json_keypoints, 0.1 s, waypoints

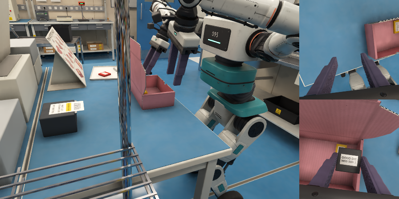R 463 -83 118, 45 -1 -89, 0 -100 1, 55. L 465 252 202, -1 -26 -97, -3 -97 26, 56. Base. Camera 746 837 431, -28 -85 -45, -95 30 3
{"right": {"points": [409.1, -81.8, 225.3, 463.2, -45.1, 117.9, 463.2, -119.9, 118.4]}, "left": {"points": [466.2, 282.9, 317.4, 464.2, 215.1, 211.4, 466.2, 288.5, 191.7]}, "base": [0.0, 0.0, 0.000]}

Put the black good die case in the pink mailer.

{"right": {"points": [426.5, -2.4, 211.4, 481.0, 29.5, 103.8, 478.9, -38.3, 104.1]}, "left": {"points": [466.1, 282.5, 317.2, 464.0, 214.8, 211.1, 466.0, 288.2, 191.5]}, "base": [0.0, 0.1, 0.000]}
